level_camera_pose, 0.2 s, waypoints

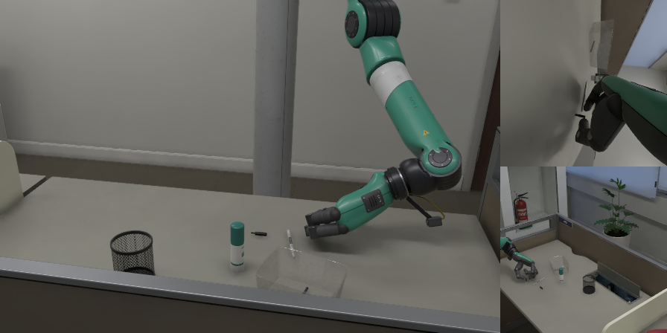R 139 503 874, -62 54 58, -68 0 -73, 9, tips 24 37 134, 26 79 135, 8 54 93. Camera 525, 0 40 92, 100 -1 0
R535626469438554558432500427009t500500500i500500500m500500500

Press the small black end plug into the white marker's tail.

R535627468438554557432500427009
